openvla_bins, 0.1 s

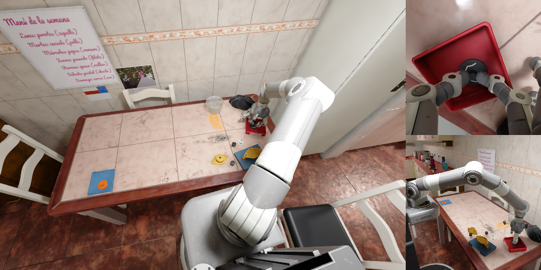R 352 -78 1109, 0 58 81, -79 -50 35, 9, tips 0 -18 175, 30 95 176, 0 14 178, -30 108 170. Base. Camera 902, 0 -58 -82

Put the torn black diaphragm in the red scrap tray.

128 129 130 128 128 128 0 128 127 128 128 128 128 128 131 129 128 128 128 128 128 128
